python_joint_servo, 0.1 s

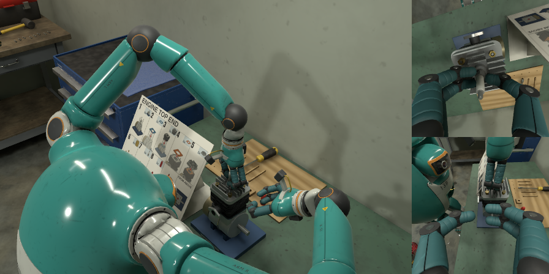R joints 14 107 -1 121 -20 62 -170, 319 -217 288, -7 83 -56, 100 7 -1, 16, tips 0 -17 129, 12 16 130, -12 16 131. L joints 153 21 -121 97 -31 52 141, 362 -80 231, 1 0 -100, 29 96 1, 13, tips 0 16 130, 12 -14 130, -12 -14 131. Torso joints 468. Base. Camera -235 -659 1017, 52 61 -60, 76 -65 0
right.servo_j([0.241, 1.865, -0.020, 2.109, -0.349, 1.074, -2.959])
right.gripper.move(0.016)
right.move_thumb(0.000, -0.017, 0.129)
right.move_index(0.012, 0.016, 0.130)
right.move_middle(-0.012, 0.016, 0.131)
left.servo_j([2.675, 0.367, -2.119, 1.699, -0.540, 0.910, 2.455])
left.gripper.move(0.013)
left.move_thumb(0.000, 0.016, 0.130)
left.move_index(0.012, -0.014, 0.130)
left.move_middle(-0.012, -0.014, 0.131)
torso.move(0.468)
base.move(0.000, 0.000, 0.000)

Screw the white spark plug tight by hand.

right.move_thumb(0.000, -0.018, 0.129)
right.move_middle(-0.012, 0.016, 0.130)
left.gripper.move(0.011)
left.move_thumb(0.000, 0.018, 0.130)
left.move_index(0.012, -0.010, 0.131)
left.move_middle(-0.012, -0.009, 0.131)
